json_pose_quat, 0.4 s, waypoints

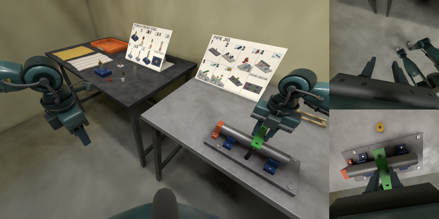R 428 -334 939, 1 -1 -100, -64 -77 0, 28. L 387 254 984, 0 0 -100, -65 -76 0, 46. Base. Head 0 41. Camera 114 0 1335, 75 0 -66, 0 -100 0
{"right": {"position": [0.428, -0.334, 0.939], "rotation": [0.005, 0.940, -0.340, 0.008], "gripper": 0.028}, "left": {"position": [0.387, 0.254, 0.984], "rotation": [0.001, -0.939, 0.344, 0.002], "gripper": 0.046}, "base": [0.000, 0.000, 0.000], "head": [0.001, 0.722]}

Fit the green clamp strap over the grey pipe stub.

{"right": {"position": [0.428, -0.334, 0.929], "gripper": 0.001}}
